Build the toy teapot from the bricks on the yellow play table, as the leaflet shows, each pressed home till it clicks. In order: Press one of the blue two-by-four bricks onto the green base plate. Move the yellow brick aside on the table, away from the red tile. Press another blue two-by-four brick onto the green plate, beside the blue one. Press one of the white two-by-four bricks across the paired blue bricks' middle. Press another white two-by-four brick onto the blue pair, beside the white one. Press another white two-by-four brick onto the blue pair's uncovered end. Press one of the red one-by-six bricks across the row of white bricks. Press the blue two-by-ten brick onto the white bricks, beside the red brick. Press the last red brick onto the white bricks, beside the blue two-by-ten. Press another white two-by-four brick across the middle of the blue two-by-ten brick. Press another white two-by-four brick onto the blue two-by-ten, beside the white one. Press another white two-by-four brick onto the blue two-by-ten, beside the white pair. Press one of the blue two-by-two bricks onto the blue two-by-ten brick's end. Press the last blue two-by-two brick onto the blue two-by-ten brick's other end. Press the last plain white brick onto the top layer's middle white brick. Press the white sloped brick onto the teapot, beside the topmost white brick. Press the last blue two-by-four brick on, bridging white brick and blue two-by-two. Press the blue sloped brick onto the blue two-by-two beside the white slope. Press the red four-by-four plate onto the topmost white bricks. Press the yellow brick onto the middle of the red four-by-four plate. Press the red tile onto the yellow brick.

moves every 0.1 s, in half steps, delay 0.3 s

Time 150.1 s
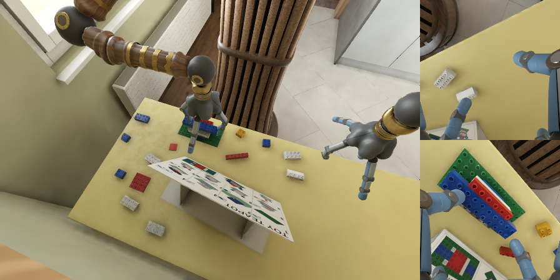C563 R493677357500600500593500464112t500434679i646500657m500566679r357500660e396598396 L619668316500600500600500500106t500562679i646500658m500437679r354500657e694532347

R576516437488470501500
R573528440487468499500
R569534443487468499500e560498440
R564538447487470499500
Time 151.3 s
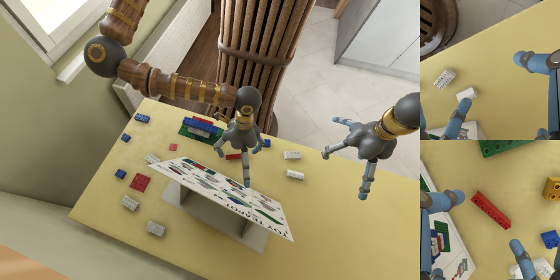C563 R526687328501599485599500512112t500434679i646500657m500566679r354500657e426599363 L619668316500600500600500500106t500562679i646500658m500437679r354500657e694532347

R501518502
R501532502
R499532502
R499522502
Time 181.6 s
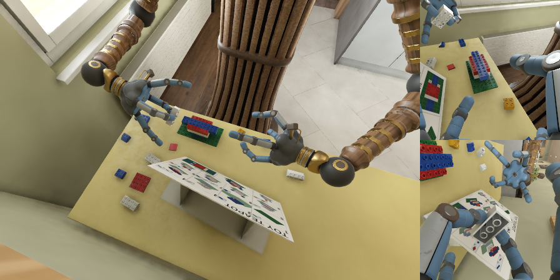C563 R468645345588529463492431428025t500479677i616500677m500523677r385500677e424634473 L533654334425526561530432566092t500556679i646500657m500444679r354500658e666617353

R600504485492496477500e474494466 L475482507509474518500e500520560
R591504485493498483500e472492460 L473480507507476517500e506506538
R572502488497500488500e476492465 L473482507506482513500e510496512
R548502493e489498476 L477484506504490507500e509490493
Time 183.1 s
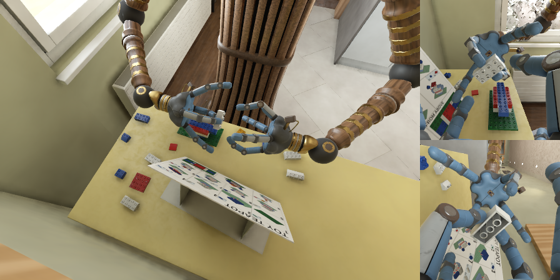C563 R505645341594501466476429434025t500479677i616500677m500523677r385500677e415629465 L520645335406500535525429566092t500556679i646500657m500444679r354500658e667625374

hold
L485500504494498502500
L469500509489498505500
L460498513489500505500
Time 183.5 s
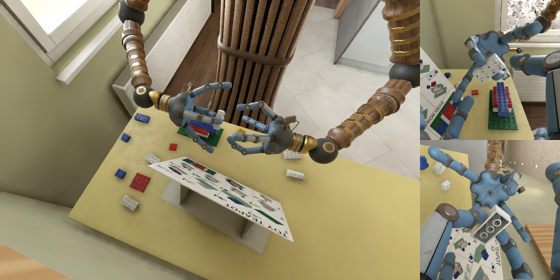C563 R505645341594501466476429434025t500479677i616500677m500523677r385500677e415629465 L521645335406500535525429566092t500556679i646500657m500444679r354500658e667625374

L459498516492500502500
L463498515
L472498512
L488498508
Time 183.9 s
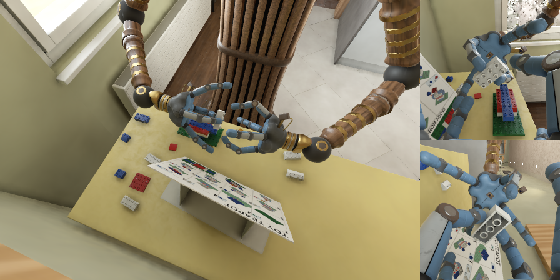C563 R505645341594501466476429434025t500479677i616500677m500523677r385500677e415629465 L515646337406499535526434570092t500556679i646500657m500444679r354500658e663628374

hold
hold
L501500502
Lt500496500m500503500
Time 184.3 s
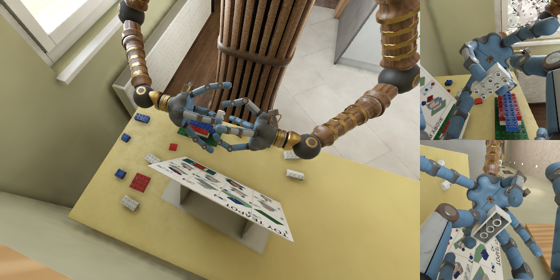C563 R505646341594501466476429434025t500479677i616500677m500523677r385500677e415629465 L509645339406500535527435571092t500556679i646500657m500444679r354500658e660630372

Lt500491500m500509500
Lt500487500m500512500
Lt500487500m500512500
Lt500487500m500513500
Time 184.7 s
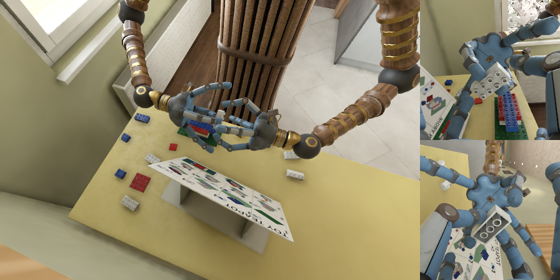C563 R505645341594501466476429434025t500479677i616500677m500523677r385500677e415629465 L509646339406500534526435571089t500554679i646500657m500445679r354500658e660630372

Lt500494500m500512500
Lt500500499m500506500
Lt500492496i499500501m500509496r501500501
Lt500480491i495500505m500523488r506500505
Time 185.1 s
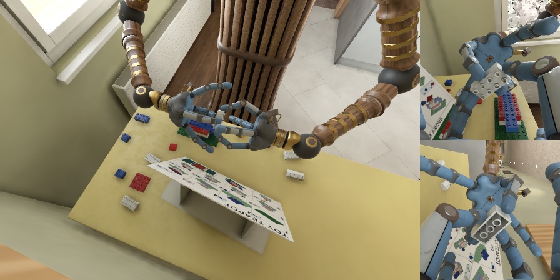C563 R505646341594501466476429434025t500479677i616500677m500523677r385500677e415629465 L509646339406500534526435571061t500539680i646500657m500459679r354500658e660630372

Lt500471486i492500506m500535480r508500506
Lt500468484i492500506m500541476r508500506
Lt500468483i492500506m500542475r508500506
Li492500506r508500506
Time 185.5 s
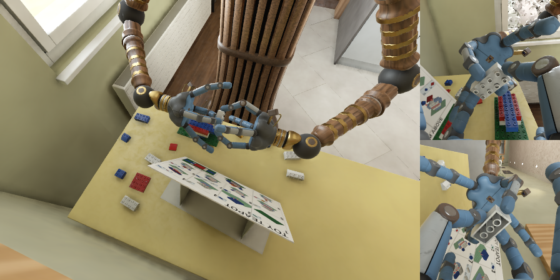C563 R505646341594501466476429434025t500479677i616500677m500523677r385500677e415629465 L509646339406500534526435571057t500539679i644500659m500461679r357500660e660630372

Li492500505r508500505
Li492500505r508500505
Rt499520488m501470481 Li492500505r508500505
Rt500507497m501489495 Li492500505r508500505
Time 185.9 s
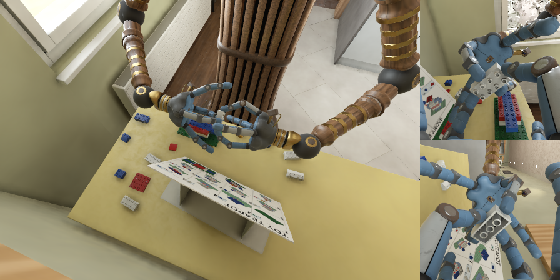C563 R505646340594501466476429434025t500479677i616500677m500523677r385500677e415629465 L509646339406500534526435571056t500538678i634500667m500462678r367500667e660630372

Rt500499500m500501500 Li491500505r509500505
Rt500499500 Li492500504r508500504
R501498504t500499499m500501499
Rt500498499m500501499 Li495500502r504500502
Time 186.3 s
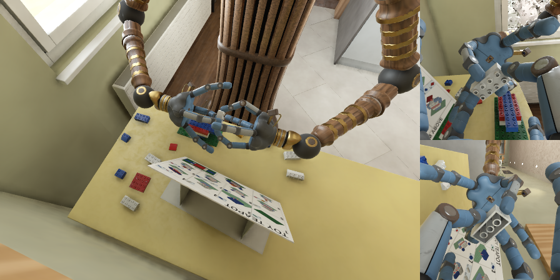C563 R505646340594501466476429434026t500478678i616500677m500524678r385500677e415629465 L509646339406500534526435571056t500538678i624500673m500462678r376500673e660630372

Rt500494500i506500498m501505500r494500497
Rt500486501i518500491m501514501r483500491
Rt500482501i520500489m500518501r483500491
Rt500480501i520500487m500520501r484500490 L501498502
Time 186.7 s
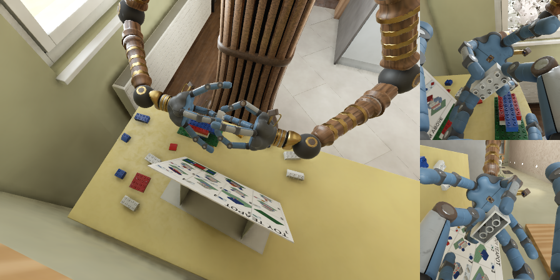C563 R505645341594501466476429434031t500475677i616500677m500526677r385500677e415629465 L509646339406500534526435571056t500537678i617500676m500461678r383500677e660630372

Rt500481501i512500491m500519501r486500490
Rt500482501i510500492m500519501r488500490
Rt500486500i505500495m500515500r490500492
hold
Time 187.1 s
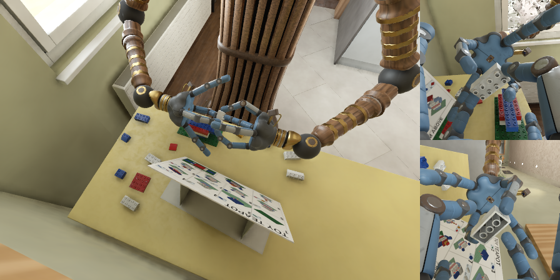C563 R505645341594501466476429434071t500454678i638500664m500545678r366500667e415629465 L509646339406500534526435571056t500537678i616500677m500461678r384500677e660630372

Ri504500496
hold
Ri505500496
Ri505500496
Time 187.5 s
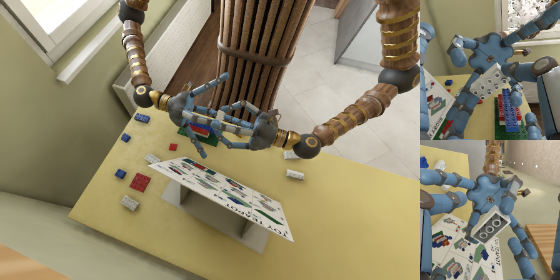C563 R505645341594501466476429434104t500438679i641500662m500562679r354500658e415629465 L509645339406500534526435571056t500537678i616500677m500461678r384500677e660630372

Ri505500496
Ri502500498
hold
R495498504
R487500506
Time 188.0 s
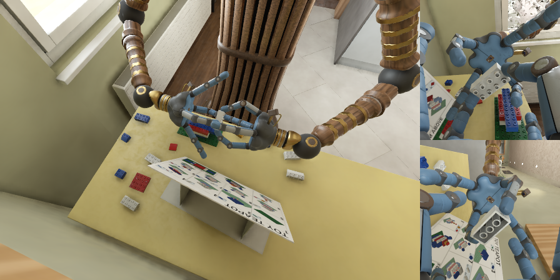C563 R505645341594501466476429434105t500437679i645500658m500563679r354500658e415629465 L509646339406500534526435571056t500537678i616500677m500461678r384500677e660630372

R472500512
R455500519
R438506517502498508500e472472512
R430512515505494517500e451456501
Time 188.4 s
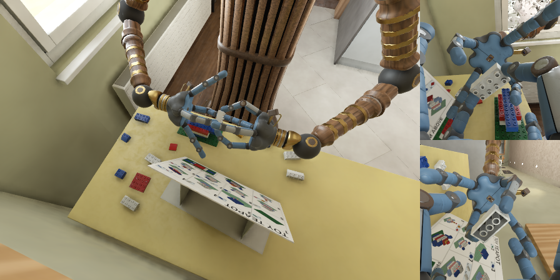C563 R504646341594501465476429434105t500437679i646500657m500563679r354500658e415629466 L509646339406500534526435571056t500537678i616500677m500461678r384500677e660630372

R427514514509492525500e437444490 L493502506499502498500
R430514511510492530500e430432486 L489506511496504495500
R432512511509492533500e428426481 L487506514494506487500
R435512512509492533500e434424479 L487504514493510481500
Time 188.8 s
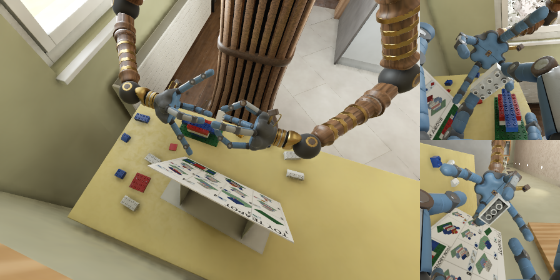C563 R491647345594507467482429432105t500437679i646500657m500563679r354500658e409623469 L509645339406500534526435571056t500537678i616500677m500461678r384500677e660630372

R434512510510492535500e439424473 L486506516491512475500
R433512506508490535500e443424468 L484506517488514472500
R432512502507490533500e449424464 L484508517486514471500
R433512498507492533500 L484508517486514473500
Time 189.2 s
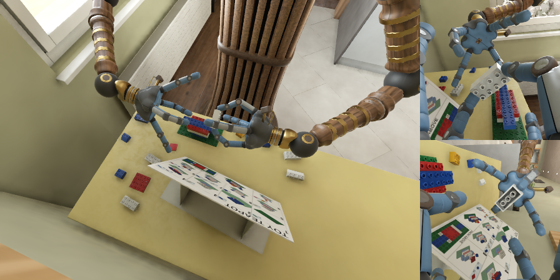C563 R475652347591532474503433426105t500437679i646500657m500563679r354500658e393607466 L506647342409509539524435572056t500537678i615500677m500461678r384500677e661627364

R435512497508492535500 L484508517484514473500e471430388
R434512495506492536500 L484508517484514473500
R433512492506492536500 L484510517484514473500
R435512489506492536500e472428443 L482510517482514474500
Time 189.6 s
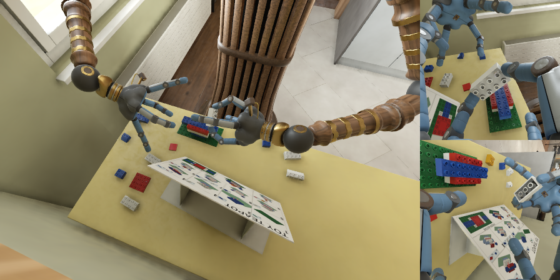C563 R459656348581556483525441423105t500437679i646500657m500563679r354500658e382590459 L502650345418533547519438576056t500537678i615500677m500461678r384500677e659614341

R436510485504492536500 L484510517480514474500
R437510482504492536500 L484512517480514474500t500469484m500543474
R439510482504492536500 L484514517479516477500
R440510477504492536500 L486514516479516477500e412446437
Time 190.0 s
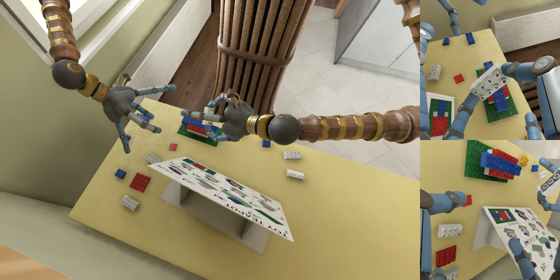C563 R444659346564576491544454423105t500437679i646500657m500563679r354500658e375575449 L498654349433554550515444581056t500537678i615500677m500461678r384500677e648598317

R439510475502492537500 L486514516479514477500
R440510477502492537500e496448441 L485516514477514477500
R442510477502492537500e499450438 L487516514476514480500
R441510475499492535500e504460439 L488516516476514480500
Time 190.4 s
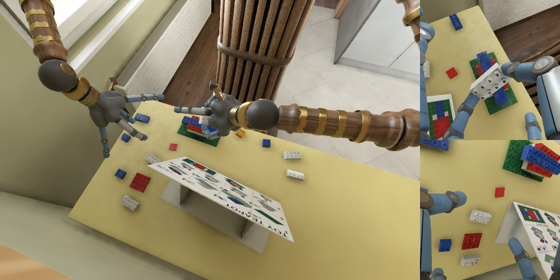C563 R428663342542591497559470425105t500437679i646500657m500563679r354500658e372562438 L495658352451573547516454587056t500537678i615500677m500461678r384500677e630586301

R442512477499492534500 L488518516476516480500
R442510479498492532500 L488518516476516480500
R454508484500494521500 L488518516474514480500
R466506489501498510500 L488520516472514483500e389470498
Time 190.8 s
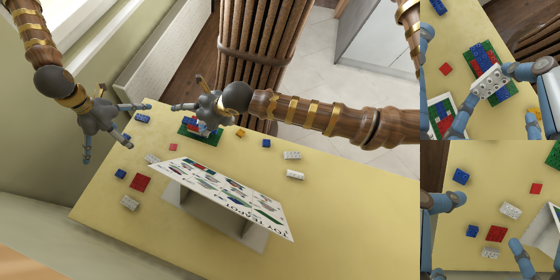C563 R413666336517599500570488429105t500437679i646500657m500563679r354500658e372552426 L492662355469587537519467593056t500537678i615500677m500461678r384500677e609577293

R482502495 L490520515473516485500e390472506
R496500499499500502500 L492520515473516485500
R502498501 L493522512473514485500
L494524510476512488500
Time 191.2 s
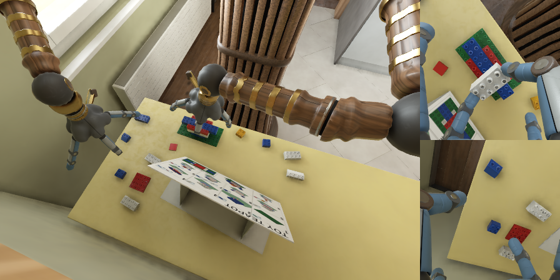C563 R401668332501600500574499432105t500437679i646500657m500563679r354500658e372549420 L489667358486597522526482595056t500537678i615500677m500461678r384500677e585570291

L496524507484508494500
L499524504493504496500
L503516503
L502504501498500501500
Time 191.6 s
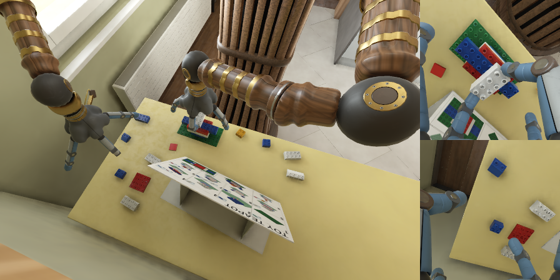C563 R401669332500600500574499432105t500437679i646500657m500563679r354500658e372549420 L487673359498600504536497593056t500537678i615500677m500461678r384500677e564567294

hold
hold
hold
hold
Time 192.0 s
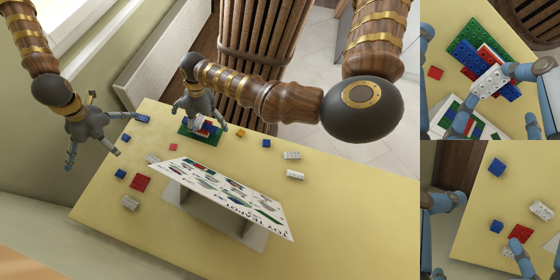C563 R401669331500600500574499432105t500437679i646500657m500563679r354500658e372549420 L487676360500600500537500593056t500537678i615500677m500461678r384500677e560569296

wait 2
R504496501
hold
R502498499
hold
R502498501 L504502501e501496498
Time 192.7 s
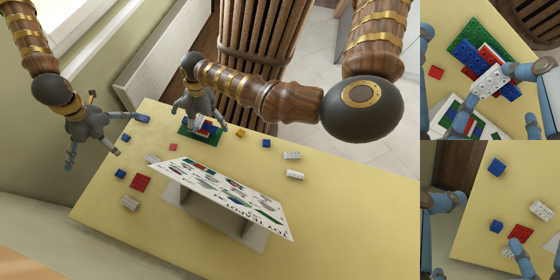C563 R401668331500600500574499432105t500437679i646500657m500563679r354500658e372549420 L487676360500600500537500593056t500537678i615500677m500461678r384500677e560569296

L506508500500498500500e502502499
L505510503e504506499
L504508501500498500500e501508502
L502504499e500502500
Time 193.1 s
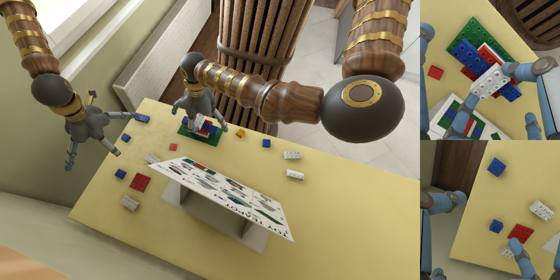C563 R401668331501600500574499432105t500437679i646500657m500563679r354500658e372549419 L487677360500600500537500593056t500537678i615500677m500461678r384500677e560568296

L499500498
hold
L504500499
L506500500
